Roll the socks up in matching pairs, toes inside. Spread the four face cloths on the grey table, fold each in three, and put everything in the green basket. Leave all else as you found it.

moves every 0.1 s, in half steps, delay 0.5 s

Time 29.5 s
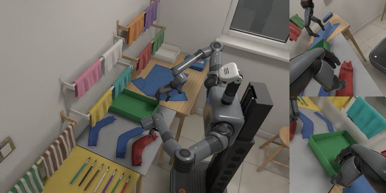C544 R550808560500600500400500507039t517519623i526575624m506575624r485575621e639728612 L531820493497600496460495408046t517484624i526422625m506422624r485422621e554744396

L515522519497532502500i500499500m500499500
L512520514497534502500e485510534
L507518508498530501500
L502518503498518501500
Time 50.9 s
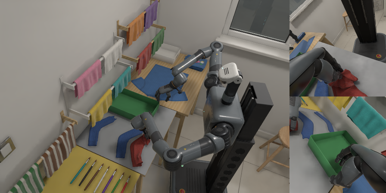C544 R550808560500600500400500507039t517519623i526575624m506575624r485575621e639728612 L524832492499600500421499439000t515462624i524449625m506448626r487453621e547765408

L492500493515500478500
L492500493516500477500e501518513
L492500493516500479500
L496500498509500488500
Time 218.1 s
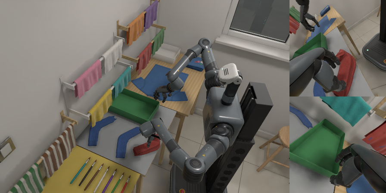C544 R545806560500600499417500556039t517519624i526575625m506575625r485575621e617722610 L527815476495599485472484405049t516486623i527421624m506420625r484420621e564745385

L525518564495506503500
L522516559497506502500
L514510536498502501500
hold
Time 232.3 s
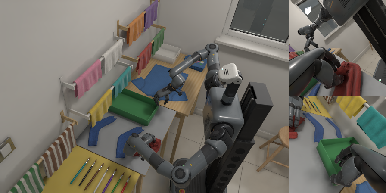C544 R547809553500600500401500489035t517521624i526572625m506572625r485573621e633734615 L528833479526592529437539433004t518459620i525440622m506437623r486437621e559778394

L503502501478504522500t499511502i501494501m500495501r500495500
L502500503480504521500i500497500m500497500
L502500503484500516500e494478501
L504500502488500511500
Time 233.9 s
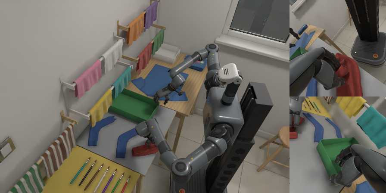C544 R547809553500600500401500489035t517521624i526572625m506572625r485573621e633734615 L528828478492599492433489426031t517477624i526429625m506429625r485429621e557764392

L516498528494472501500
L521498541493472504500t500501500i500499500m500499500r500499500
L525498550494472506500e484494521
L526498557495472503500t500501500i500499500m500499500e480494525
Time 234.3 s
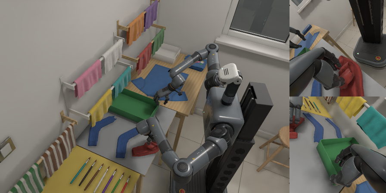C544 R547809553500600500401500489035t517521624i526572625m506572625r485573621e633734615 L528824479493600493438490422032t517477624i526429625m506429625r485429621e558763390

L530498564495472503500
L529500562495474503500
L518500538498484504500
L507500512
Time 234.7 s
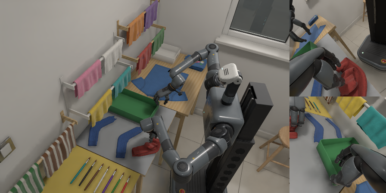C544 R547809553500600500401500489035t517521624i526572625m506572625r485573621e633734615 L532823487493599486458484411034t517478624i526428625m506428625r485427621e556762393

hold
hold
hold
hold
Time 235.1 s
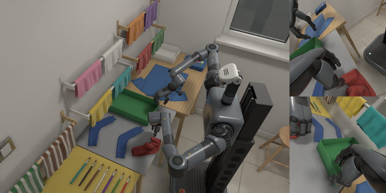C544 R547810553500600500401500489035t517521624i526572625m506572625r485573621e633734615 L538823499495598481474480406035t517479624i526427625m506427625r485427621e551762400

R500502500 L500498500
Re493490500 L500494500e500494500
Re488482500 L500488500e500486500
Re487476501 L500482500e500480500
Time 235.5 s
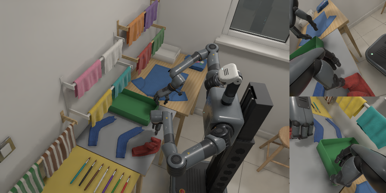C544 R547809553500600500401500489035t517521624i526572625m506572625r485573621e633734615 L538823499494598481475480405035t517479624i526427625m506427625r485427621e551762400

Re484472500 L500476500e500476500
Re479466500 L500472500e500472500
Re476460498 L500468500e500468500
R500502500e471458498 L500464500e500464500
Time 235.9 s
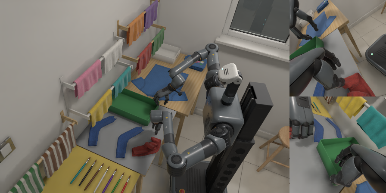C544 R547810553500600500401500489035t517521624i526572625m506572625r485573621e632732614 L538822499494598481475480405035t517479624i526427625m506427625r485427621e551761400

R500500500e468456497 L500460500e500460500
Re466454497 L500460500e500458500
Re464456498 L500460500e500460500
Re463458496 L499458498e500460500
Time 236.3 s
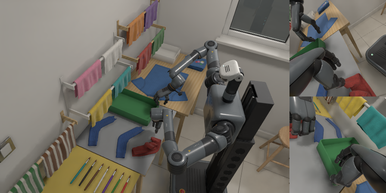C544 R547810553500600500401500489035t517521624i526572625m506572625r485573621e628725614 L538817499494598481475480405035t517479624i526427625m506427625r485427621e551755400

Re463462496 L500460500e500460500
R501498502502500499500e466466497 L500462500e500462500
Re470470496 L500466500e500466500
Re475476496 L500470500e500470500
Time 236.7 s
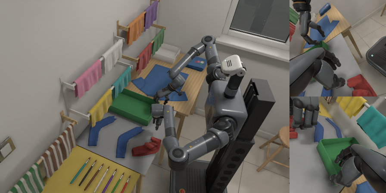C544 R547810553500600500401500489035t517521624i526572625m506572625r485573621e621715614 L538807499494598481475480405035t517479624i526427625m506427625r485427621e551746400

Re480482498 L502476499e500474500
Re483486498 L502480499e500480500
R500498500 L500484500e500486500
Le500492500
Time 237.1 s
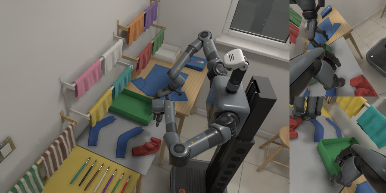C544 R547810553500600500401500489035t517521624i526572625m506572625r485573621e613707613 L538799499494598481475480405035t517479624i526427625m506427625r485427621e551737400

hold
hold
hold
L500498500
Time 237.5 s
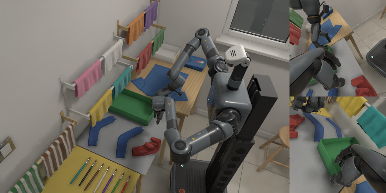C544 R547810553500600500401500489035t517521624i526572625m506572625r485573621e609704613 L538794499494598481475480405035t517479624i526427625m506427625r485427621e551733400

hold
L498500497500492500500t500501500i500499500m500499500r500499500
L494504490502478499500
L491508484503468501500
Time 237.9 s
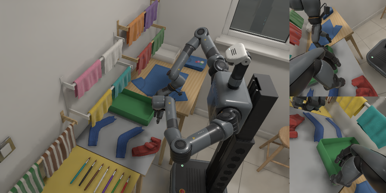C544 R547810553500600500401500489035t517521624i526572625m506572625r485573621e609703613 L538793499494598481475480405035t517479624i526427625m506427625r485427621e551732400

L490508483503464501500t500501500
L489508481503464501500t500501500i500499500m500499500r500499500
L490510483503464501500
L491510484503464501500t500502500
L491510484504464502500
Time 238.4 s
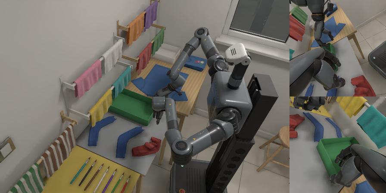C544 R547810553500600500401500489035t517521624i526572625m506572625r485573621e609703613 L537794498496598481489481402036t516479624i526427625m506426625r485426621e553733397

L491510484504464502500i500499500m500499500r500499500
L491510484503464501500
L491510484503464501500
L491512484503464501500
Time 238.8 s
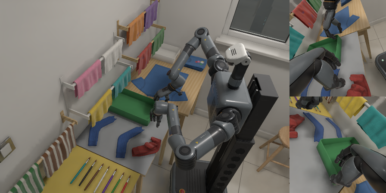C544 R547810553500600500401500489035t517521624i526572625m506572625r485573621e609703613 L534796494501599483517483403038t516480624i526426625m506426625r485425621e557734391

L492512486503464501500t500501500i500499500m500499500r500499500
L492512486503464501500
L492512486501464502500i500499500r500499500e507512496
L492512486501464502500
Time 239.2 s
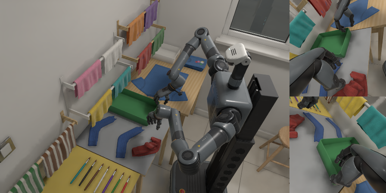C544 R547810553500600500401500489035t517521624i526572625m506572625r485573621e609703613 L533799490504599486543486411040t516481624i526425625m506425625r485425621e561737388

L492510486504462502500t501501500i500499500m500499500r500499500
L493512488504464502500
L494512490503464501500t500502500i500499500m500499500r500499500
L494512490503464501500
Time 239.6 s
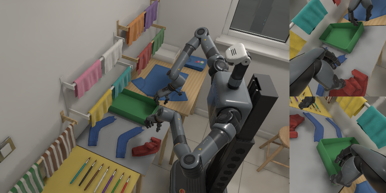C544 R547810553500600500401500489035t517521624i526572625m506572625r485573621e609703613 L531802487507599490566488426042t516482624i526424625m506424625r485424621e564741386

L494514490503464501500
L494514490500464500500
L494514490499464498500
L492512491499464498500
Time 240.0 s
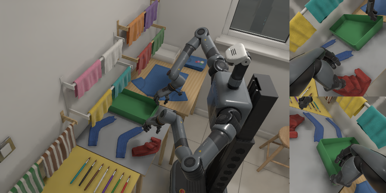C544 R547809553500600500401500489035t517521624i526572625m506572625r485573621e609703613 L529804485508600495585490448043t517483624i526423625m506423625r485423621e565745385

L491512489500464500500e495516515
L494514490499464498500e494514513
L494514490499466498500
L494514490499466498500
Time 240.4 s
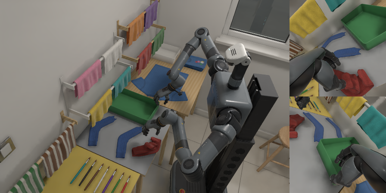C544 R547810553500600500401500489035t517521624i526572625m506572625r485573621e609703613 L528807482510600498596490473045t517484624i526423625m506423625r485423621e566751387

L494514490502464499500r500499500
L494516490502464499500
L495516491499464498500
L495514491499464498500
